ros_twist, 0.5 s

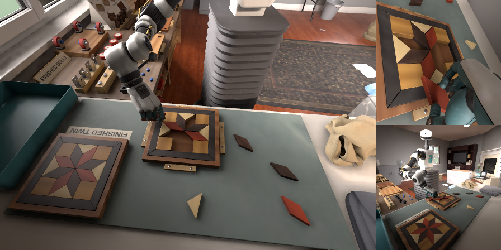R 476 -443 54, 0 -1 -100, 77 64 -1, 18, tips 17 24 107, 17 69 108, 6 45 62, -10 43 56, -22 42 51. Base. Camera 916 -361 538, -63 6 -77, 8 100 1

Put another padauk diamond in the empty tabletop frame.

twist: {linear: {x: 0.019, y: 0.216, z: -0.016}, angular: {x: 0.00, y: -0.01, z: 1.12}}
gripper: {position: 0.003}
thumb: {thumb_x: 0.000, thumb_y: 0.000, thumb_z: 0.000}
index: {index_x: 0.000, index_y: 0.000, index_z: 0.000}
middle: {middle_x: 0.000, middle_y: 0.000, middle_z: 0.000}
ring: {ring_x: 0.000, ring_y: 0.000, ring_z: 0.000}
little: {little_x: 0.000, little_y: 0.000, little_z: 0.000}
cmd_vel: {linear: {x: 0.000, y: 0.000}, angular: {z: 0.000}}
